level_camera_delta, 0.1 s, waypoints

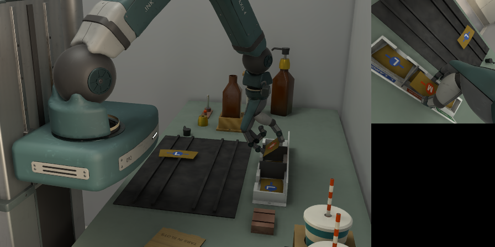R 231 452 1137, 64 76 -11, -71 65 27, 29, tips 14 16 124, 15 77 125, 7 43 68. Base. Camera 526, 0 33 95, 100 0 0

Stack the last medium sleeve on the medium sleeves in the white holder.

R501527500501500499486t501504500i500497500m500500501 B501500501
